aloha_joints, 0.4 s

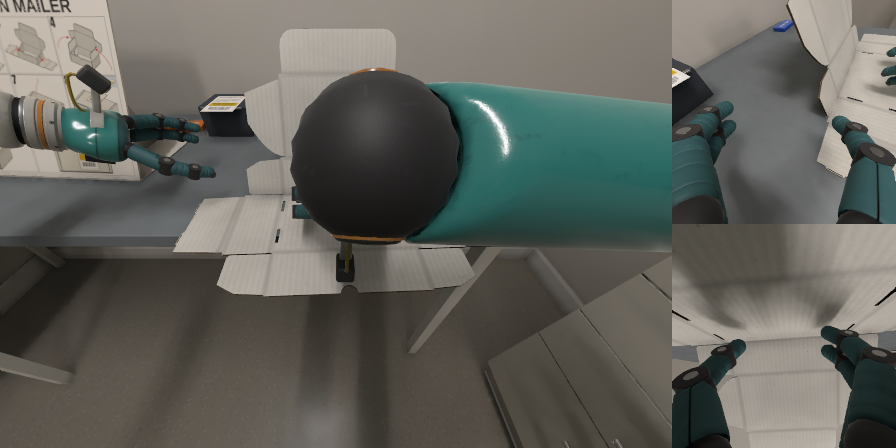R joints 56 27 -72 114 3 -94 -2, 447 -9 799, 71 3 -70, -2 100 2, 84, tips 0 -52 146, 12 48 147, -12 50 147. L joints 28 50 -16 86 103 -47 20, 554 242 833, 50 -73 -46, -85 -51 -13, 110, tips 0 64 146, 12 -63 147, -12 -63 147. Torso joints 466. Base. Head 0 45. Camera 188 0 1017, 71 0 -71, 0 -100 0
[0.485, 0.867, -0.272, 1.508, 1.789, -0.819, 0.346, 0.87, 0.000, 0.064, 0.146, 0.012, -0.063, 0.147, -0.012, -0.063, 0.147, 0.981, 0.463, -1.259, 1.990, 0.054, -1.643, -0.041, 0.67, 0.000, -0.052, 0.146, 0.012, 0.048, 0.147, -0.012, 0.050, 0.147, 0.466, 0.000, 0.000, 0.000, -0.001, 0.783]

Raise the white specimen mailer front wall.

[0.111, 0.975, -0.203, 1.896, 1.821, -0.710, 0.436, 0.73, 0.000, 0.055, 0.146, 0.012, -0.053, 0.147, -0.012, -0.053, 0.147, 1.039, 0.558, -1.059, 1.895, 0.530, -1.570, -0.251, 0.54, 0.000, -0.043, 0.146, 0.012, 0.041, 0.147, -0.012, 0.041, 0.147, 0.467, 0.000, 0.000, 0.000, -0.001, 0.782]
